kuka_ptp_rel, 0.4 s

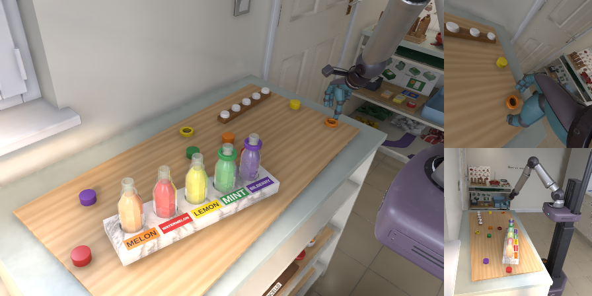R joints 34 48 -10 105 -25 -10 32, 464 -351 924, -1 1 -100, 71 -70 -1, 63, tips 15 8 124, 24 86 125, 6 86 125, -10 41 66, -21 39 60. Torso joints 791. Base. Camera 86 649 1491, 51 -62 -60, -73 -68 7

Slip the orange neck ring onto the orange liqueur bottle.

PTP_REL {A1 0.40, A2 4.75, A3 -0.89, A4 -3.18, A5 1.64, A6 -1.39, A7 0.31}
GRIP(63.5)
